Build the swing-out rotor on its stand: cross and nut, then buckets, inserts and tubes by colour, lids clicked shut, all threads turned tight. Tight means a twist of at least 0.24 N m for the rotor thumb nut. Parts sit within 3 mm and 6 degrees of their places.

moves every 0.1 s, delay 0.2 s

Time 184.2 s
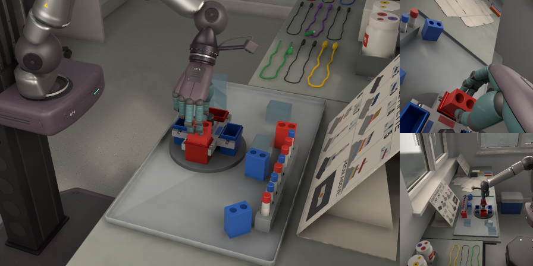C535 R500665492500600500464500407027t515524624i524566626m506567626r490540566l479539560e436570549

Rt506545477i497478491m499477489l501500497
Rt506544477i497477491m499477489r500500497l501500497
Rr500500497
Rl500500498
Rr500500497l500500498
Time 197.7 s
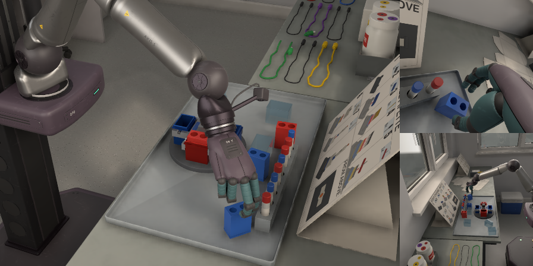C535 R519672436500600500540500408045t515518625i524578625m506578625r490540566l478539560e443584513

R499517500t501520496i499490499m500491498r500501498l501501498
R499513500t500506499i500497500m500497499r500501500l501500500
Rt500496500i500500501m500500501r500500501
Rt499489502i501503501m500503502r500500501l500500501
Ri500502500m500502501
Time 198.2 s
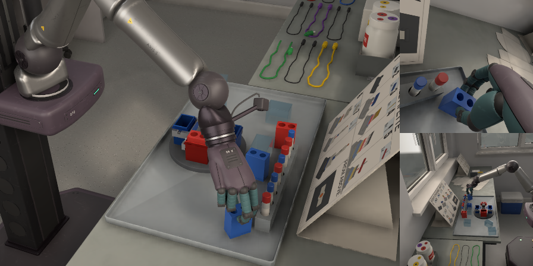C535 R519677436500600500539500408027t516529623i523571625m506571624r490541565l479539559e445586512

Rt500497501
hold
Rt500501500
hold
hold
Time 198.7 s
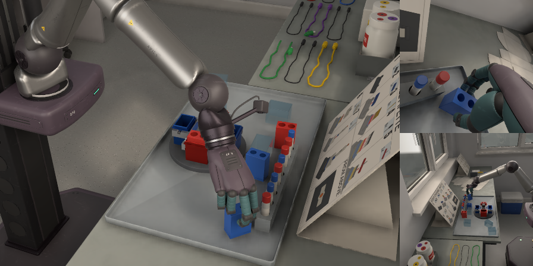C535 R519678436500600500539500408039t515519625i524573625m506573625r490540566l479539559e445586512

R499498500
hold
hold
hold
hold
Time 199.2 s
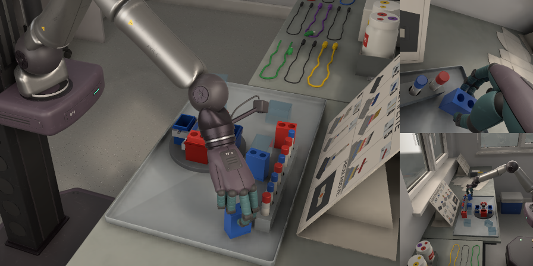C535 R519678436500600500539500408038t515520625i524573625m506573625r490540566l479539559e445586512

Rt500507500i500494500m500494500
Rt500513500i500488500m500488500
R499500500i500488500m500488500
Rt500505499i500498500m500498499
Rt502517494i499495497m499494496r500500498l500500498
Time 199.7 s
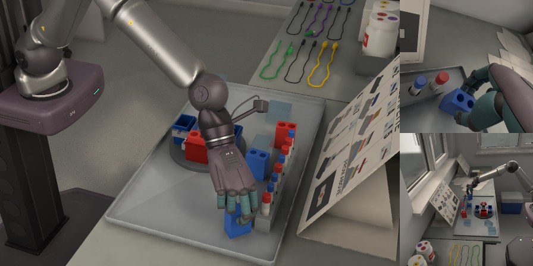C535 R519678436500600500539500408025t515526625i524567626m507567626r490540566l479539559e445586512

Rt503530489i498490496m499489494r500500497
Rt504532487i498486495m499485494l501500497
Rt503531487i498483495m499484493r500500497
Rr500500497l501501498
Rl501500498
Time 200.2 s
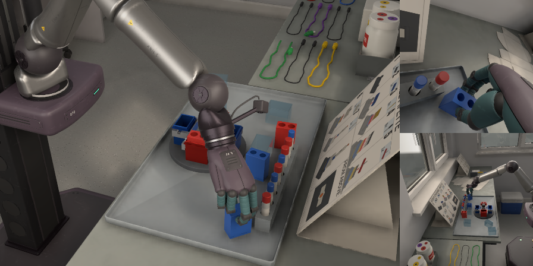C535 R519678436500600501539500408023t515529624i524567625m506567625r490540563l479539557e445586512

R499498501r500500497l500500498
R499492501500499500500
R499484502500498500500r500501497l500500498e491494498
R499473508500493500500
R499466517500489500500
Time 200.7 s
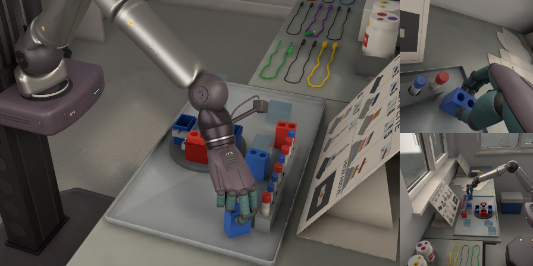C535 R519677436500600501540501408023t515529624i524567625m505567625r490540559l479540554e444585512

R499466534500484500500t503530488r500501498l500501498
R499472548500481500500
R498480559500479500500
R498484563500478500500r499501499l500501499
R498487565500478500500
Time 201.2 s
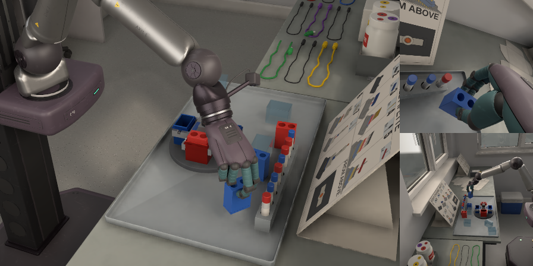C535 R519665447500600500556500417023t515529624i524567625m505567625r490542556l478541551e434576517

R499487566501478500500
R498488566501478500500
R498487565501478500500
R498488565500479500500
R499488563500479500500
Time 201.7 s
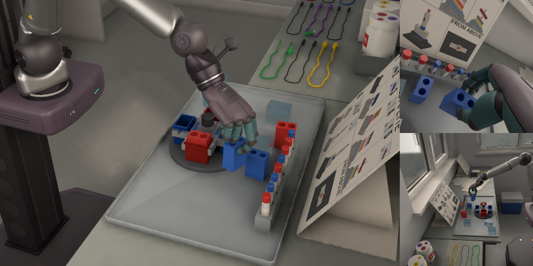C535 R518660474500600500579501438023t515529624i524567625m505567625r490542556l478541551e423569524

R498490556501481500500
R498493547501484500500
R498500533501489500500
R499505520
R499507509t502530488i498483494r500501500
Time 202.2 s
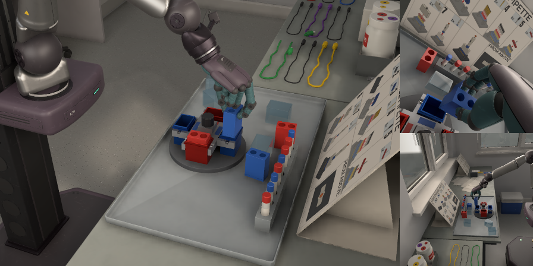C535 R518656497500600500592501462023t515529624i524567625m505567625r490542556l478541551e416566529

hold
hold
hold
hold
hold
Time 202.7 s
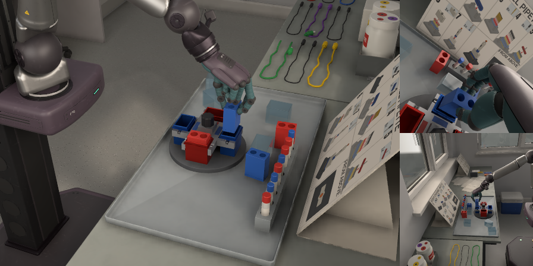C535 R518658501499600501594501465023t514529624i524566625m505567625r490543556l478541551e416566529

hold
R499500499
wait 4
R498500501500501499500
R498501501500501498500
R498503501
R498505501499501498500
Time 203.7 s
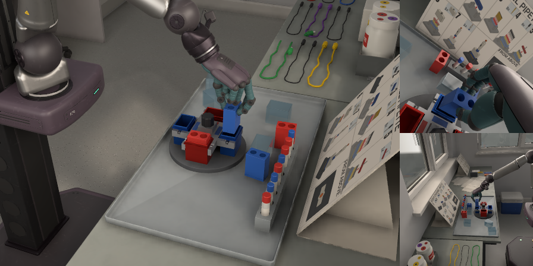C535 R518659501500600501593500464023t514529624i524566625m505567625r490543556l478541551e416566529

R499506500
R499506500
R499504500500500500500
hold
hold
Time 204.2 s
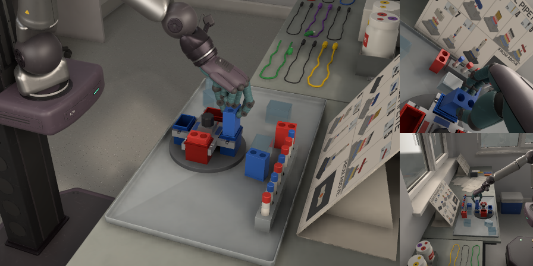C535 R518661501502600500593498463023t514529624i524566625m505567625r490543556l478541551e417566530

R498506501t504535485i497480493m500481492
R497512501t505542479i497476491m500477490
R496519502t506543477i497475490m500477489
R495524501t506544477
R496526501
R497529501501499501500t506545476i495478492
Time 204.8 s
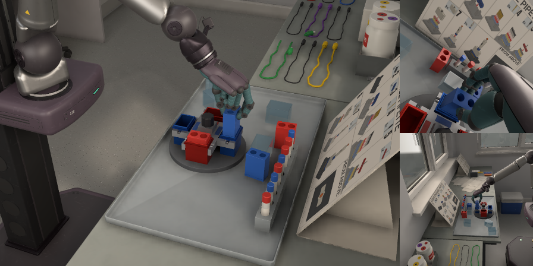C535 R518663501503600500593497463022t515529624i525565625m510566625r490543556l478541551e418566529

R498524501
hold
hold
R497510501
hold
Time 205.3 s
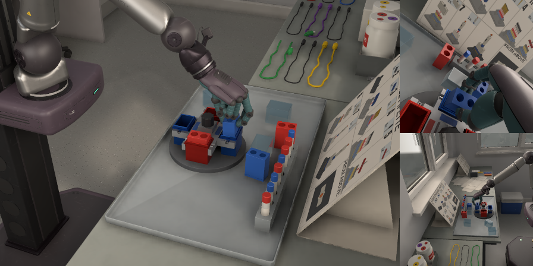C535 R518669501503600500593497464022t515528624i525565625m511566624r490543556l478541551e421567528

hold
R498506501t503525491i498489496m496489496
R499502500t500499500i500499500m500499500
R500500500t500498500i500502500m501502500
R500499500t500496500i500504500m502504500
R500494500i500504500
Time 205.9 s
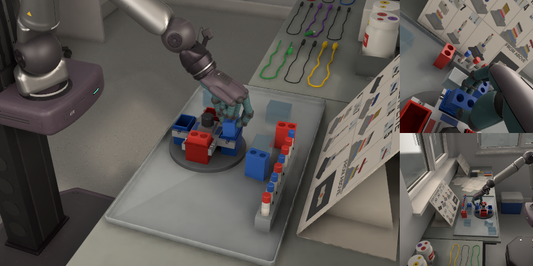C535 R518669501502600500593498464026t515526624i525566625m511567624r490543556l478541551e421567528

R500489499500499501500e494500495
R500486499500497501500t500498500i499500500m498500500r500499502l500499501e492500493
R499487499500495502500i499500500r500498506l501498505
R499490500t501500500m497499501r500499504l500499504
Rt500501500m497500501r500497504l501499506
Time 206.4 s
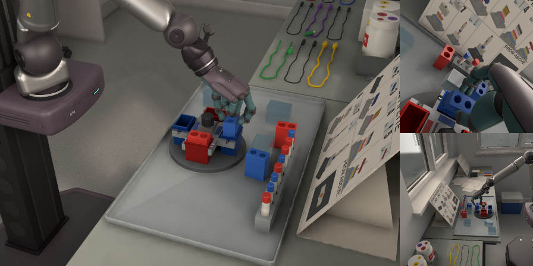C535 R518666501501600500594500466032t515523624i525569625m510570624r490542558l478540552e419567526

R499498500500499500500r500498504
Rm498500500l501499504
Ri499501501
Rr500500502
R499499500t500504500i499496500m500495500r500501502
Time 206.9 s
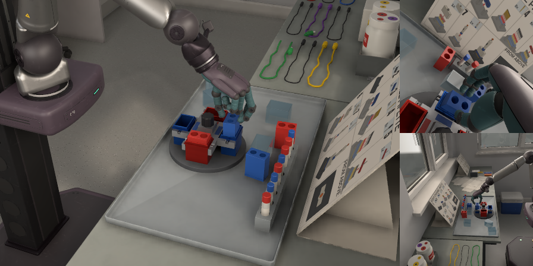C535 R518664501500600500595500469031t515524624i524570625m506570625r490539564l479539559e418567525

R499498501i500494500
Rt500504500i500494500m500495500
Rt500504500i500495500m500496500
R499501500t500504500m500497500
R499507500t500499500i500499500m500499500
R498514500t501509497i500494498m500495498r500500499l500500499
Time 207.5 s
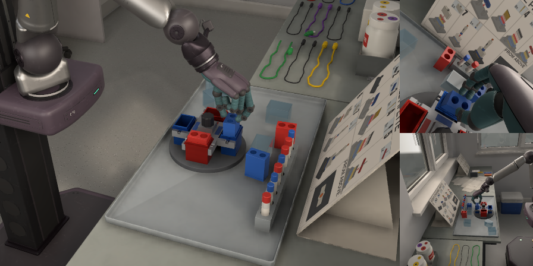C535 R518664501500600500595500469019t515529624i523563626m506563625r490540566l479539559e418567526

R498520501t502520493i499489496m499490496r500500497l500500498
R497526501l501500497
R497529501r500500497
R496526501t502521493r500500497l501501497
R496519501t503522493i498492498m500491497r500500497
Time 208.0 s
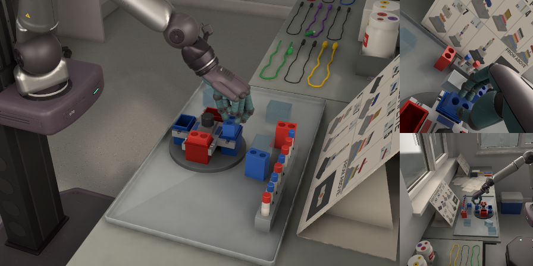C535 R519668501501600500595499469014t515530624i524559624m506561624r490540563l479539557e420568525

R496514501t503523492i498491497r500500497
Rt503524491m500490496r500501498l500501498
R496511500r500501498
R497506500t503520493i499492497m500491497r500501498l500501498
R497501500t502518494i499493498m500492497r500501498l500501498
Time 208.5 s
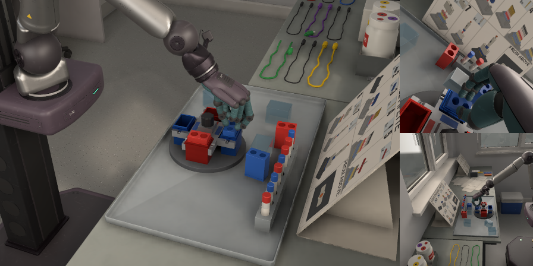C535 R519670501502600500595498468014t514531624i523559624m506561624r490540560l479540554e421568525

R497496500t502516495m500492498
R498493500500499501500t502514496i499494498m499493498r499501498
Rt501511497i499495499m499494498
Rt499490504i501506502m500504502r500499509l501498508
Rt499488504i501507502m501506502
